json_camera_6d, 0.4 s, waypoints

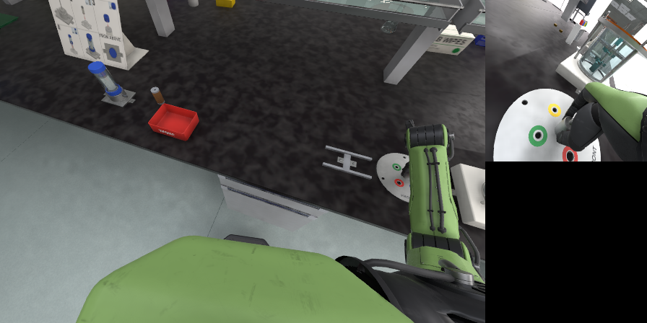R 584 44 627, 3 49 87, 97 20 -15, 8, tips 15 30 124, 16 62 126, 7 44 65, -10 41 57. Base. Camera 1405, 0 -49 -87
{"arm": {"position": [0.584, 0.044, 0.627], "rotation": [0.244, -0.847, 0.473, 0.969, 0.196, -0.150], "gripper": 0.008, "thumb": [0.015, 0.030, 0.124], "index": [0.016, 0.062, 0.126], "middle": [0.007, 0.044, 0.065], "ring": [-0.010, 0.041, 0.057]}, "base": [0.000, 0.000, 0.000]}

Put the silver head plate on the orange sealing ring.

{"arm": {"position": [0.584, 0.036, 0.614], "rotation": [0.271, -0.839, 0.472, 0.962, 0.221, -0.160], "gripper": 0.000, "thumb": [0.020, 0.066, 0.107], "index": [0.023, 0.025, 0.106], "middle": [0.007, 0.045, 0.062], "ring": [-0.010, 0.043, 0.056]}, "base": [0.000, 0.000, 0.000]}
